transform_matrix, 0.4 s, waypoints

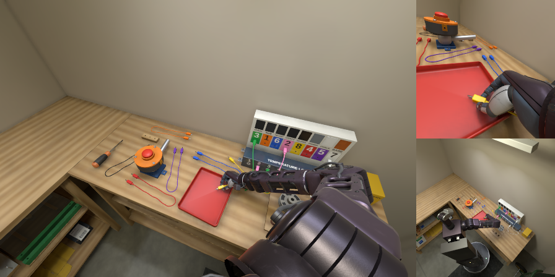R 392 -327 19, 15 45 -88, 95 -31 1, 3, tips 13 27 104, 13 48 105, 6 37 54, -8 34 47, -18 35 43. Base. Head -37 46. Camera 129 -37 728, 55 -42 -72, -60 -80 1
matrix: 0.266 0.952 0.150 0.392 0.838 -0.305 0.452 -0.327 0.477 0.006 -0.879 0.019; gripper: 0.003; thumb: 0.013 0.027 0.104; index: 0.013 0.048 0.105; middle: 0.006 0.037 0.054; ring: -0.008 0.034 0.047; little: -0.018 0.035 0.043
base: 0.000 0.000 0.000
head: -0.644 0.803

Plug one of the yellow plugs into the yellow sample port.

matrix: 0.266 0.952 0.150 0.391 0.838 -0.305 0.452 -0.328 0.476 0.006 -0.879 0.046; gripper: 0.000; thumb: 0.015 0.045 0.097; index: 0.016 0.030 0.097; middle: 0.006 0.038 0.053
